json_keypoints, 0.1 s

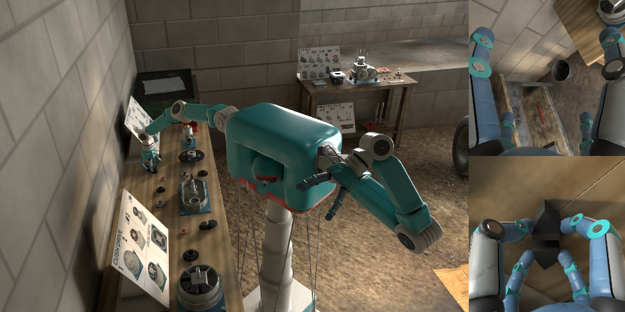R 142 -810 30, 2 -1 -100, 85 -53 2, 41, tips 0 -27 123, 27 0 122, 0 27 122, -29 0 123. L 319 377 539, 73 -31 -61, -47 -87 -13, 126, tips 0 73 123, 73 0 123, 0 -73 123, -73 0 123. Base. Camera 991 792 1161, -58 -62 -52, -72 70 -3
{"right": {"points": [139.8, -808.9, 149.7, 115.8, -794.1, 29.1, 167.3, -826.3, 30.3], "thumb": [0.0, -27.0, 122.7], "index": [27.4, 0.0, 122.4], "middle": [0.0, 27.1, 122.4], "ring": [-28.7, 0.0, 122.5]}, "left": {"points": [230.8, 413.7, 611.9, 284.6, 313.1, 529.9, 353.1, 440.8, 548.2], "thumb": [0.0, 72.7, 123.1], "index": [72.8, 0.0, 123.1], "middle": [0.0, -72.8, 123.1], "ring": [-72.8, 0.0, 123.1]}, "base": [0.0, 0.0, 0.000]}

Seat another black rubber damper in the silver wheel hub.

{"right": {"points": [141.5, -807.6, 161.6, 123.9, -796.8, 41.2, 162.8, -821.1, 42.0], "thumb": [0.0, -18.9, 120.1], "index": [15.7, 0.0, 118.2], "middle": [0.0, 15.2, 118.3], "ring": [-16.4, 0.0, 118.4]}, "left": {"points": [231.0, 413.9, 611.7, 284.8, 313.2, 529.8, 353.3, 441.0, 548.1]}, "base": [0.3, 0.0, 0.000]}
